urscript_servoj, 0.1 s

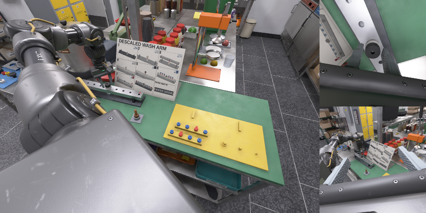R joints 111 38 -55 143 -40 -11 -47, 325 11 581, 20 97 -10, 97 -19 15, 110. L joints 29 94 -47 74 -74 9 157, 281 756 93, 0 0 -100, -100 9 0, 41. Torso joints 817. Base. Head 50 49. Camera 100 60 631, 42 50 -75, 76 -64 0
servoj([1.9334, 0.6672, -0.9520, 2.4984, -0.7050, -0.1928, -0.8193]) # right
rq_move(0) # right
servoj([0.4989, 1.6472, -0.8185, 1.2908, -1.2868, 0.1505, 2.7461]) # left
rq_move(159) # left
set_torso([0.817])
set_base([0.000, 0.000, 0.0000])
set_head([0.8702, 0.8517])

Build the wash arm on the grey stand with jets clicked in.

servoj([0.4979, 1.6502, -0.8231, 1.2965, -1.2815, 0.1531, 2.7511]) # left
rq_move(252) # left
set_base([0.000, 0.000, 0.0003])
